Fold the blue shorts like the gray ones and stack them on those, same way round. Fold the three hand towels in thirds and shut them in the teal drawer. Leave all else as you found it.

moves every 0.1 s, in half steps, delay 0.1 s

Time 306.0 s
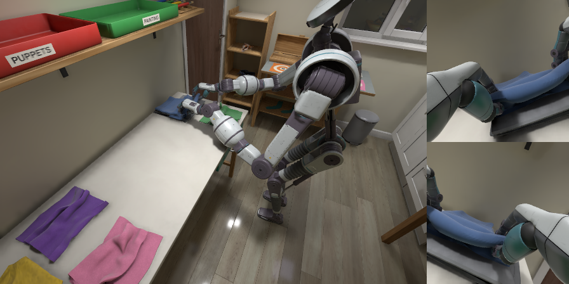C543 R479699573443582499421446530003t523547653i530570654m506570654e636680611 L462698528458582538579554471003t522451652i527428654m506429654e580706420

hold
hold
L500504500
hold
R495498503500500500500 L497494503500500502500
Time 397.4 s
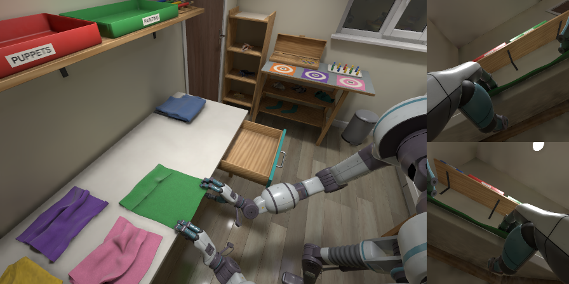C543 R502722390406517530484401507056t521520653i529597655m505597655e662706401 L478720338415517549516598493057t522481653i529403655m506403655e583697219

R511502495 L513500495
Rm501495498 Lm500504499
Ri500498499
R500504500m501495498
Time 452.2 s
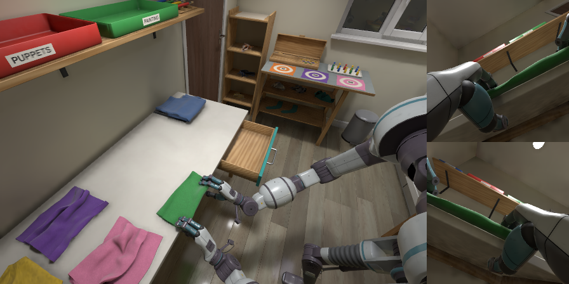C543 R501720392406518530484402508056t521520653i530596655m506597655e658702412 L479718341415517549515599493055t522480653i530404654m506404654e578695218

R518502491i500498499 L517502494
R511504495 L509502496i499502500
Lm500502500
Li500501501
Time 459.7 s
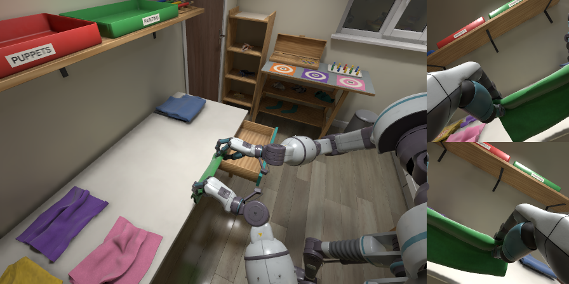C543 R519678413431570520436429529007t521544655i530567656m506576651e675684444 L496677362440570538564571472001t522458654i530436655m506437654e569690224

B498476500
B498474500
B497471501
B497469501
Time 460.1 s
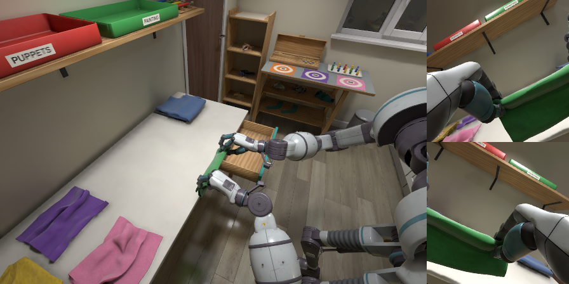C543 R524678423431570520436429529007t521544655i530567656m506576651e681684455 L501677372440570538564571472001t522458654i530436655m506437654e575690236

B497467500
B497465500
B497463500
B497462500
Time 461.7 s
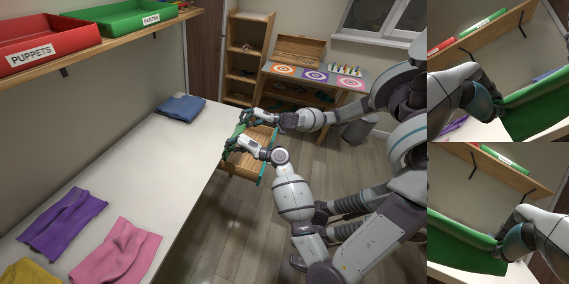C543 R555678479431570519436429528007t521544655i530567656m506576651e712684512 L532677428439570538565571472001t522458654i530436655m506437654e606690293

B497465500
B497466500
B497468500
B497470500
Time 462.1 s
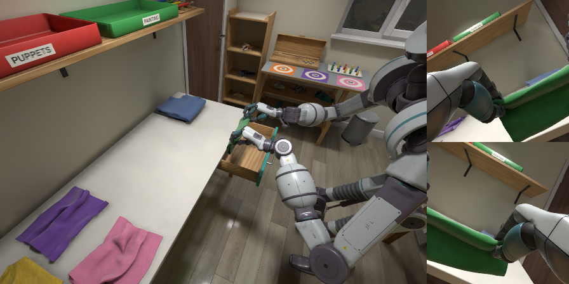C543 R561678490431570519436429528007t521544655i530567656m506576651e717684522 L538677439439570538565571472001t522458654i530436655m506437654e612690302

B498472500
B498474500
B498477500
B498480500
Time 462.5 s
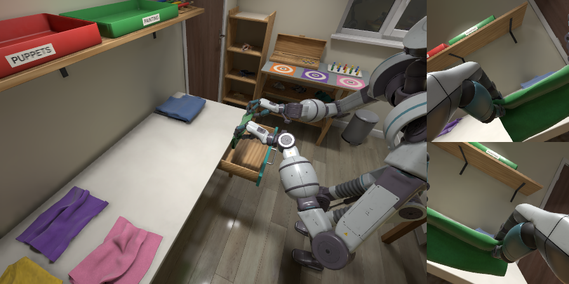C543 R567678502431570519435429528007t521544655i530567656m506576651e724684535 L545677451439570538565571472001t522458654i530436655m506437654e618690315

B498483501
B499486501
B499488500
B499491500
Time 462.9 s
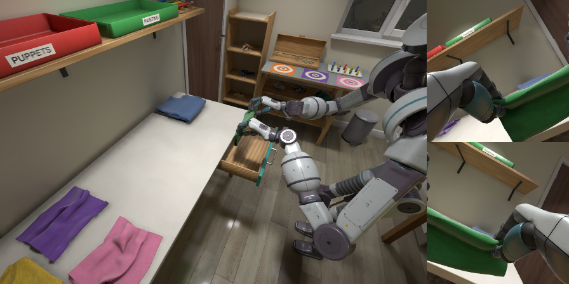C543 R570678507431570519435429528007t521544655i530567656m506576651e726684539 L548677456439570538565571472001t522458654i530436655m506437654e621690319

B499494500
hold
hold
hold
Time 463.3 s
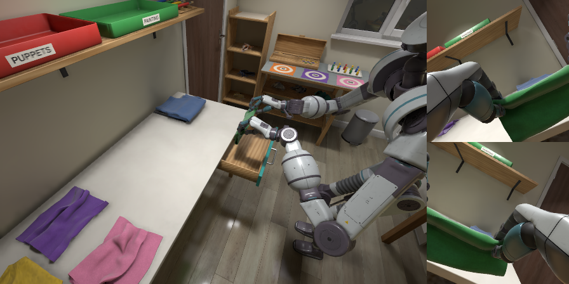C543 R571678510431570519436429528007t521544655i530567656m506576651e727684541 L549677459439570538565571472001t522458654i530436655m506437654e622690321

hold
hold
R500500502500500500500
R500500500
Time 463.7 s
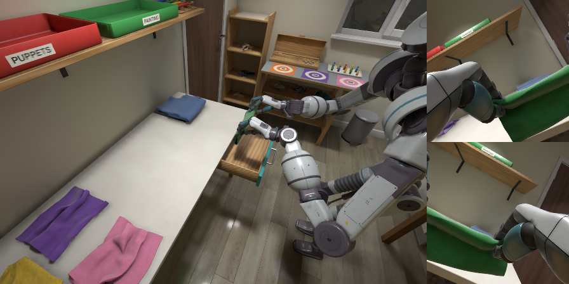C543 R571678509431570519435429528007t521544655i530567656m506576651e727684541 L549677458439570538565571472001t522458654i530436655m506437654e622690321

hold
hold
L500500500
hold
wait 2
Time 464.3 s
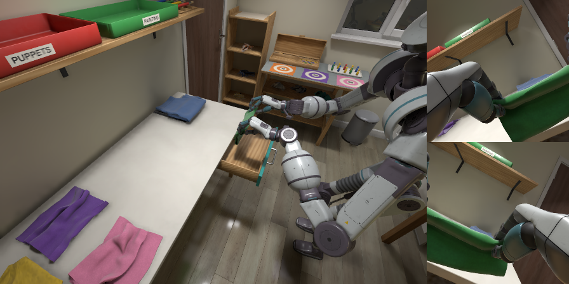C543 R571678509431570519436429528007t521544655i530567656m506576651e727685541 L549677458439570538565571472001t522458654i530437655m506437654e622690321

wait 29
R500526506 L500526506
R499552513 L499552513
R500566516e523512484 L498568515e523516509
R500562515e519510485 L498564515500502500500
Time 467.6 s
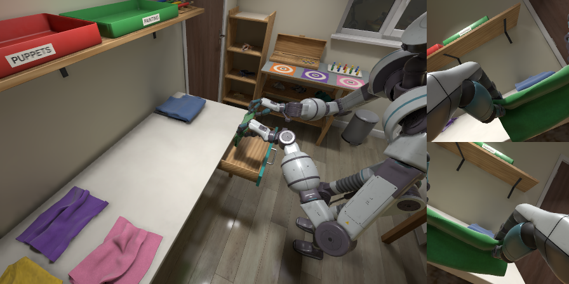C543 R571687511431570519436429528007t521544655i530567656m506576651e730686539 L549685461439570538565571472001t522458654i530437655m506437654e626692323

R501562510e518512483 L499564511
R500562508e517514479 L502562508
R502560508e515514478 L503560505
R502558508e514514476 L503560505
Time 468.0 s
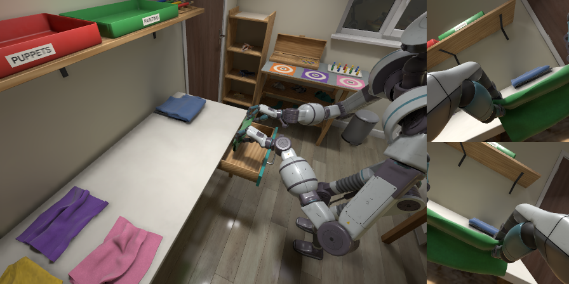C543 R571699513431570519436429528007t521544655i530567656m506577651e734689534 L549698463440570538565571472001t522458654i530437655m506437654e630695324

R503558505e514514476 L501560506498500500500
R501556504500502500500e510514475 L501556504
R501556504 L502556501
R500552502500500498500 L502552501500500498500
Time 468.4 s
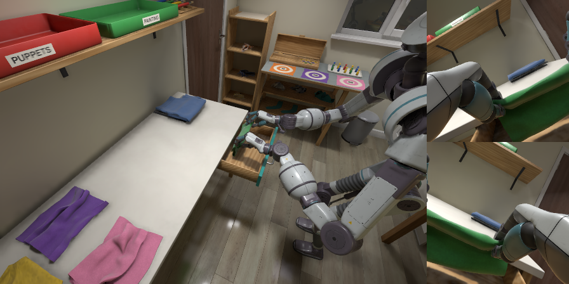C543 R571711514431570519436429529007t521544655i530567656m506577651e736692529 L549710463440570538564571471001t522458654i530437655m506437654e635698326

R504548499497500495500 L504548499499500494500
R508546498496500491500 L505544497496500491500
R511540495495500489500 L511540495495500489500
R515538494497500488500e502490516 L515538494495500489500
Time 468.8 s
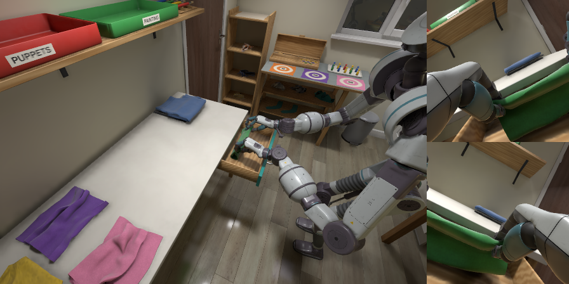C543 R573720514434573518433432530007t521544655i530567656m506576651e737694526 L550719463443573537567567470001t522458654i530437655m506437654e638699326

R517534494497500486500e500486523 L517534494495500487500
R517530494494500485500e500486523 L516530492494500485500
R518528491492498484500 L518526491492500485500
R520528491494498483500 L520526491492502485500e486490487
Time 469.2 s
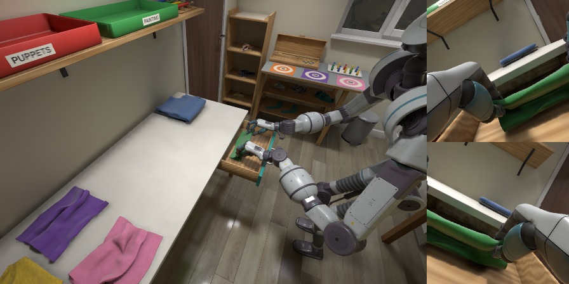C543 R576727512441579515427440533007t520544655i530567656m506576651e737692529 L554726461450580534573560468001t522458654i530437655m506437654e638698325

R520524491494500483500 L520522491494502485500e484490487
R518520491494500483500 L518520491494500485500e485490491
R517516494494500485500 L517518494494500485500e488492495
R515514494495498487500 L515516494492500485500
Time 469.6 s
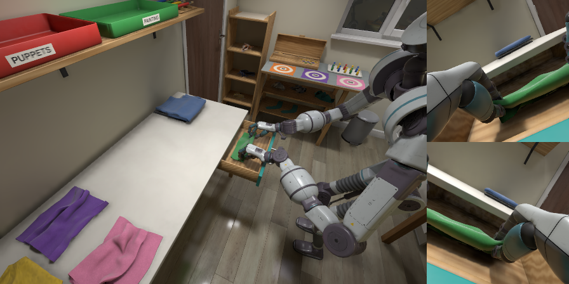C543 R581733510451586511421450536007t520544655i530566656m506576651e737689534 L559731459459586530579550465001t522458654i530437655m506438654e635696323

R515516494495500487500 L515516492495500487500
R513512495495500487500 L513512493495500487500
R511512493495500487500 L511512493495500487500
R509508496495498487500 L507508496495500489500
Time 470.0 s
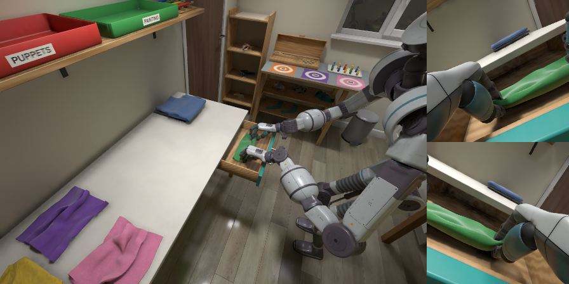C543 R584735509457590507418458537007t520544655i530566656m506576651e737687536 L561734458466590527583542463001t522459654i530437655m506438654e634696322

R506506499 L506506499496500493500
hold
hold
hold
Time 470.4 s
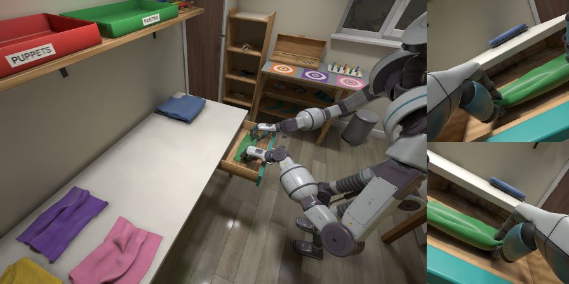C543 R585736508461592505416462538007t520544655i530566656m506576651e736686538 L563735458470592525585538462001t522459654i530437655m506438654e633695322

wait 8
R505502497499500494500 L505500497499500496500
R511500495498500492500 L511498495497500495500
R511498495498500492500 L511498495496500493500
R509498496498500492500i498470486m500498500 L507498496496500493500
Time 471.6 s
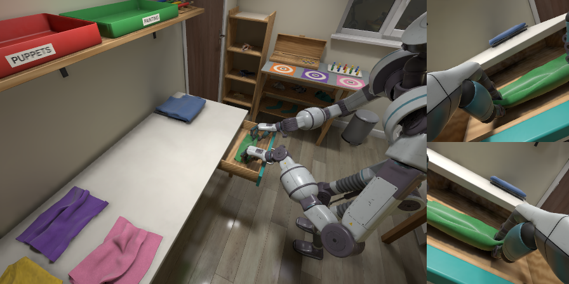C543 R587736508463593504415464538006t520544655i530566656m506576651e736685539 L564734457472593524585535462001t522459654i530437655m506438654e632695322

R504498499t505534486i498477490m500497501 L504498499499500494500t503466487i499519491m500506496
R500498500499500494500t503516495i499492496m500496503 L500498500499500496500t501480495i500506497m500500499
R500498500t501499498i499509500m499498503 L500498500499500496500t500494499i500491501m500492501
R498494500t501502498i497506499m499495502 L498496500t500493499i500497499m500496501
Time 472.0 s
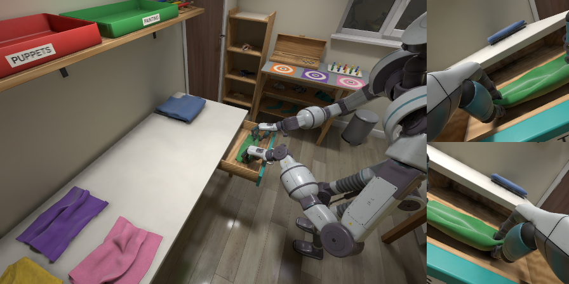C543 R587735507467594503414468539007t520544654i532568656m506575653e735684540 L565734457475594523587532462003t522458654i530434656m506435654e631694322

R500496500500498498500t502499499i498505498m500498501 L500496500t499497498i500497498m500494500
R500496500t502501499i498500497m500497500 L500494500t499495499i500501498m500498500
R500496500t501498499i499503497m500502500 Lt499499499i500498498m500495500
R500496500t501500499i499501498 L500496500t499499499i500499498
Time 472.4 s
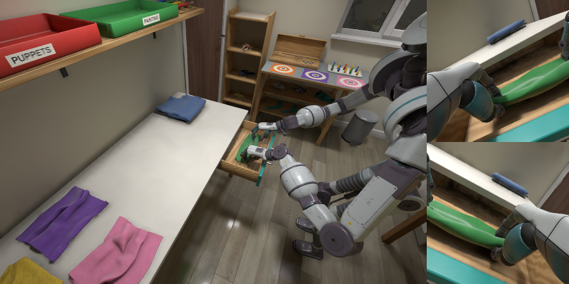C543 R588735507468595503413469539012t521541653i529575654m506573655e734683541 L565733456476594522587531461007t522456654i530427655m506428655e631694322

R500494500t501497499i500505499m500506500 L500494500t499503498i500496498m500494499
R500492500t500496500m500506500 L500492500t500502499i500499499m500497500
R500488500t500492500i501508501m501508500 L500488500t500506499i499496500m500495500
R502482500t500495501i501503502m500504500 L502482500t500507500i500496501e487494497
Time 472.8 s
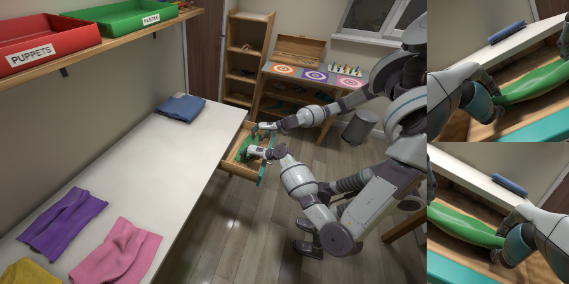C543 R587733507468595503413469539022t522537653i529580653m505579655e734683542 L565732456476594522587531461014t521458652i530424653m506423654e630694322

R503474497t500494501i501504502m500505500 L502474500t500508501i500494502m500495500e485492498
R503466497t500498500 L503466497t500504501i500497501m500498500
R504460499t500495500i500505500m500506500e496486516 L503460497t500505501i500495501m500496500
R504456501t499500500i500501500m500501500e494484518 L503458497t501502500i500498500m500499500
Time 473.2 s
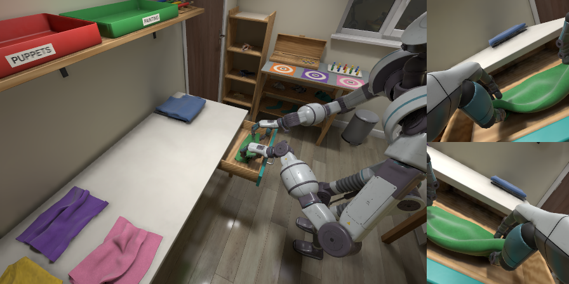C543 R588727507467595503413469539033t522531653i530585655m506585655e734681544 L566726456476594523587531462026t521465653i530419654m506418655e628692321

R502450500503500505500t500497500i500503500m500503500e499488513 L500450502501500504500t501505500i500496500m500496500
R498446500505500511500t500499500i500501500m500501500e504492507 L497444503502500510500t500501500i500499500m500499500
R496440501505500513500t500495500i500504500m500505500e504494507 L495438503505500513500t500504500i500496500m500496500
R491430504505500513500t500499500i500501500m500501500e498492509 L490430502505500513500t500501500i500499500m500499500
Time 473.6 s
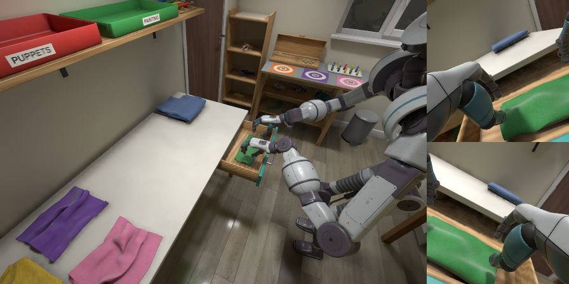C543 R588718507464593505414465538038t521529653i530588655m506588655e734679546 L565716456473593523586534462033t521469653i530415655m506415655e626692321

R487420505505500513500t500496500i500503500m500503500e492490510 L487420505505500513500t500505500i500496500m500495500
R485414506505500513500t500499500i500501500m500501500e488488511 L484414508505500513500t500501500i500499500m500499500
R482410509505500513500t500496500i500504500m500504500e483488515 L482410509505500513500t500504500i500496500m500496500
R482410509505500513500t500494500i500506500m500506500e477488516 L482410509505500513500t500506500i500494500m500494500
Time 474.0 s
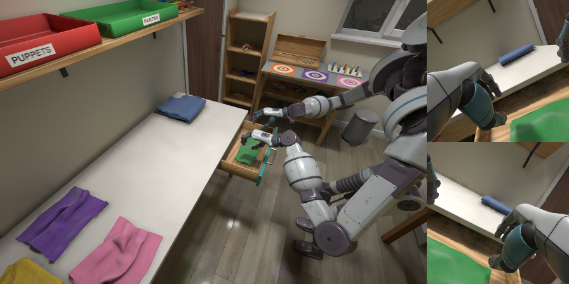C543 R585699508454589509419455536045t521525653i530591655m506591655e732677549 L562698458463589528582545464040t521472653i530412655m506412655e621689322

R489440505504500507500e484492510 L489442505t500508500i500492500m500492500
L494478501
R498498500 L500498500500500502500
hold
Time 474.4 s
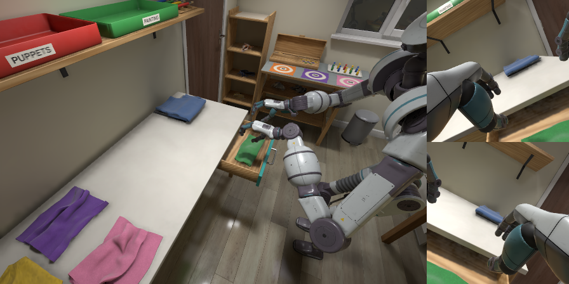C543 R583689510450586511421450535055t521520653i530596655m506596655e730675550 L560687459459587529579549465054t521479653i530405655m506404655e619688324

hold
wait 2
R500500498
R499500496
hold
